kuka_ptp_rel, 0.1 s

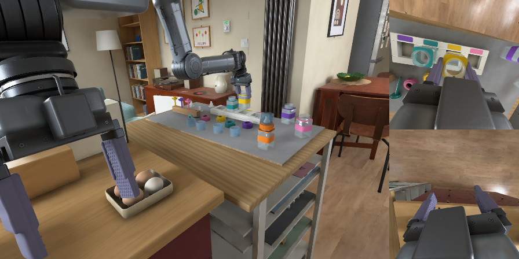R joints -11 -8 20 130 -12 -97 -10, 385 -342 279, 33 -9 -94, -2 -100 9, 94. L joints 6 4 76 89 19 -76 -20, 156 715 138, 7 29 -95, 97 -23 0, 51. Torso joints 714. Base. Camera 588 -433 436, -52 77 -37, 84 53 -7

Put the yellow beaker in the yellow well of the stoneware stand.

L: PTP_REL {A1 0.07, A2 0.03, A3 0.12, A4 -0.21, A5 -0.11, A6 0.17, A7 -0.02}
L: GRIP(46.1)
